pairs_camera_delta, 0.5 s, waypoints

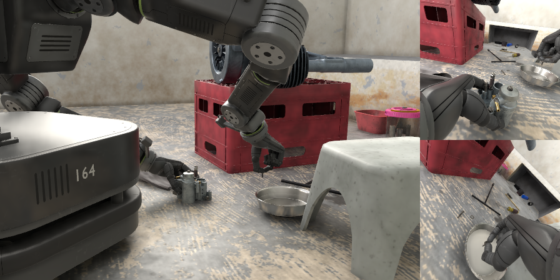R 136 84 1092, -1 98 21, 79 -13 60, 0, tips 14 30 90, 16 45 92, 6 37 55, -9 35 50, -18 35 45. L -62 127 1183, 57 75 -32, -65 17 -74, 60, tips 12 -7 106, 20 -77 107, 6 -81 107, -9 -36 47, -18 -35 43. Camera 409, 0 -98 -21

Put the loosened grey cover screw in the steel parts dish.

R: position x=+30 y=+17 z=-7 rotation rx=+0.0 ry=+2.6 rz=+0.4 thumb thumb_x=+1 thumb_y=+3 thumb_z=-2 index index_x=+1 index_y=-2 index_z=-2 middle middle_x=+0 middle_y=+0 middle_z=+0 ring ring_x=+0 ring_y=+0 ring_z=+0 little little_x=+0 little_y=+0 little_z=+0 | L: position x=+0 y=+0 z=+0 rotation rx=-0.1 ry=+0.0 rz=+0.3 grip=-14 thumb thumb_x=+1 thumb_y=-21 thumb_z=-1 index index_x=-1 index_y=+13 index_z=+1 middle middle_x=-1 middle_y=+21 middle_z=-2 ring ring_x=+0 ring_y=+0 ring_z=+0 little little_x=+0 little_y=+0 little_z=+0
